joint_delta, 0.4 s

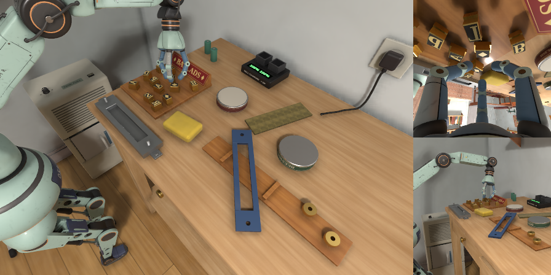R joints -2 42 53 -19 94 72, 565 -62 1070, -26 -33 -91, 39 -90 21, 40, tips 0 -28 146, 24 14 146, -24 14 146. Torso joints 277. Base. Camera 270 -696 1577, 36 52 -78, 82 -57 0

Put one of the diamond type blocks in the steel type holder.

R500504505498491511501t500500500i500500500m500500500
